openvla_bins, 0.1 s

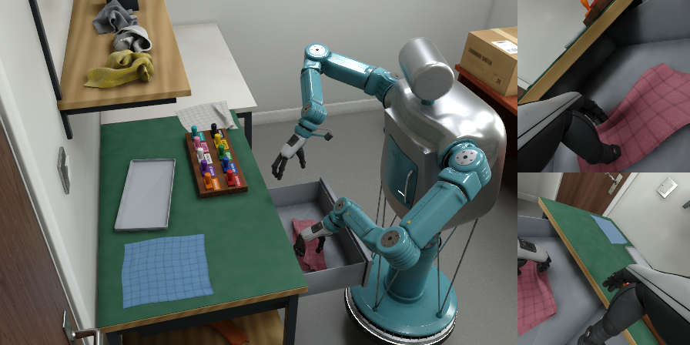R 114 -7 1703, 3 78 63, -85 36 -40, 92, tips 15 -7 124, 21 100 126, 4 101 126. L 178 273 1673, -2 79 61, 99 -6 11, 45, tips 15 -17 124, 21 -77 125, 4 -77 125. Base. Camera 1901, 1 -79 -61

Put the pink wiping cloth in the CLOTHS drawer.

128 128 128 128 128 128 245 128 128 128 128 128 128 128 128 128 128 128 128 128 128 128 138 128 128 128 128 128 128 128 128 128 128 128 128
